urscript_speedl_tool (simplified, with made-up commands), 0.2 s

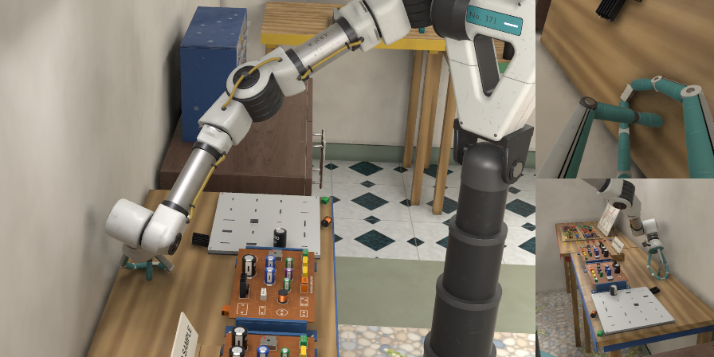R -232 1028 1597, 5 73 68, -5 68 -73, 42, tips 0 46 164, 16 8 199, -17 9 199. Base. Camera 1033, 1 45 89, 100 -2 0

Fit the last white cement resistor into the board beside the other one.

speedl(in_tool([0.006, -0.014, -0.023, 0.00, 0.00, 0.00]), a=5)
rq_move(215)
set_thumb([0.000, 0.000, 0.000])
set_index([0.000, 0.000, 0.000])
set_middle([0.000, 0.000, 0.000])
set_base([0.000, 0.000, 0.00])
